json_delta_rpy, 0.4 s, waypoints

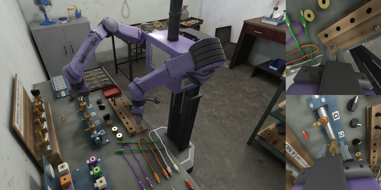R 585 -51 936, 0 0 -100, -99 14 0, 42. L 356 177 902, 0 0 -100, -63 -77 0, 22. Base. Camera 634 740 1548, -37 -70 -61, -88 48 -1

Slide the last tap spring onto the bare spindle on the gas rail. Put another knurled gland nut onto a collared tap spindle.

{"right": {"position": {"x": -1.9, "y": 3.5, "z": 46.3}, "rotation": {"roll": 0.0, "pitch": -0.1, "yaw": 2.7}}, "left": {"position": {"x": 0.0, "y": 0.1, "z": 0.0}}}
